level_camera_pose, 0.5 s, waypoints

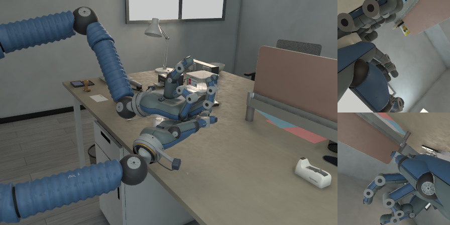R 74 273 898, 28 -86 43, 43 51 75, 46, tips 92 165 119, 46 229 154, 8 245 162, -31 232 154. L 96 223 891, 42 -85 -30, -74 -52 43, 64, tips 26 -30 198, 42 -120 200, 11 -120 200, -18 -65 107. Camera 625, 1 37 93, 100 -2 0
R518568474528414543543551575046t500500500i500500500m500500500r500500500 L524556473542415470426448543064t500500500i500500500m500500500r500500500

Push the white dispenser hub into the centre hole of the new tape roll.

R519564474531415543539553575045m499498503r501496505 L524562475536413467424452543064i500501500
